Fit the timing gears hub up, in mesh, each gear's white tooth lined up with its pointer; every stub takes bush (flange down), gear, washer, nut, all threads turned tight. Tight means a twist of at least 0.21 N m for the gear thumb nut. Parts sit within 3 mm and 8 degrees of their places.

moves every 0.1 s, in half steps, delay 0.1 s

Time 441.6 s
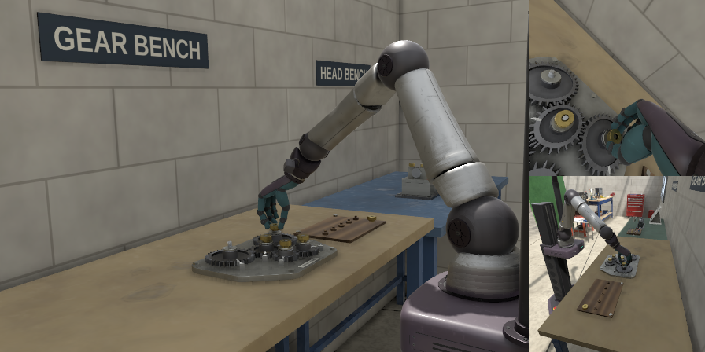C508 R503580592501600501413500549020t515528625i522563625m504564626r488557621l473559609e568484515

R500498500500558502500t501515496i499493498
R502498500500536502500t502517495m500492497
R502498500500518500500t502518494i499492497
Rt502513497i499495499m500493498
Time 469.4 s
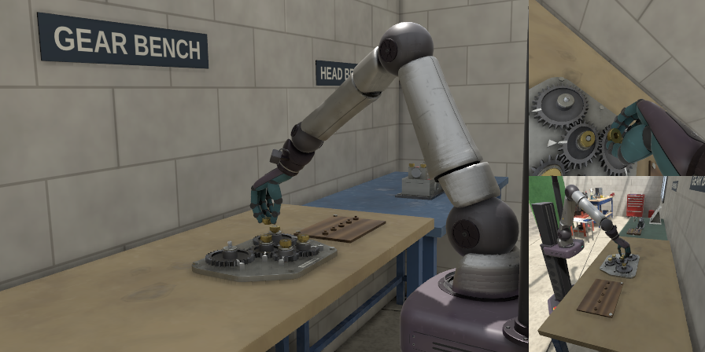C508 R496572576500600501416500554020t515529625i521564625m503563626r488557622l473560609e565478500

R407490411500474502500
R418502421498482502500
R436514437
R461522460498496500500
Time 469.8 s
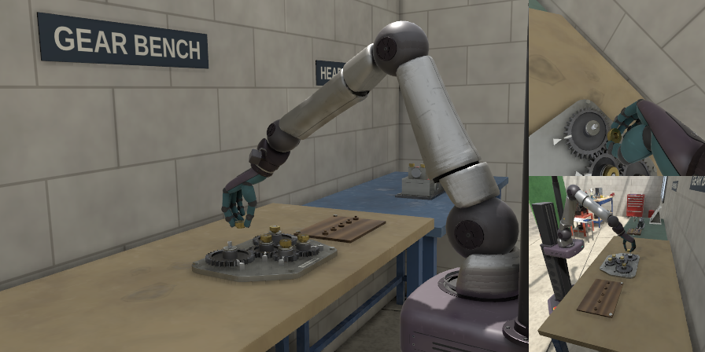C508 R480571562500600501408500540020t515529625i521564625m503563626r488557622l473560609e561478497

R479524480500498500500
R495518493
hold
hold
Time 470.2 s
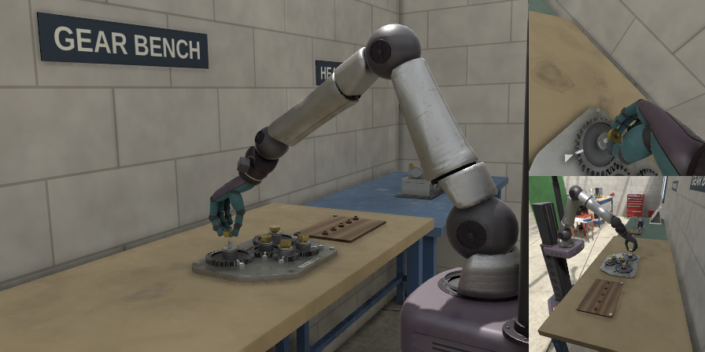C508 R475575556500600500407500538020t515529625i521564625m503563626r488557622l473560609e558479497

hold
hold
R502498500
hold
R504498502
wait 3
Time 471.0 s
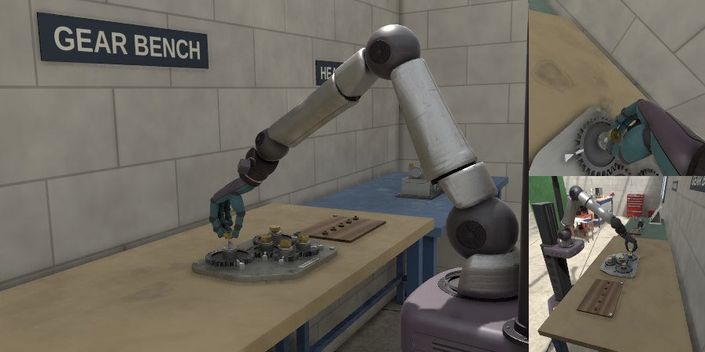C508 R475575557500600500407500538020t515529625i521564625m503563626r488557622l473560609e558479498

hold
R504502500
R504508500502500500500
R504516500
R504520500
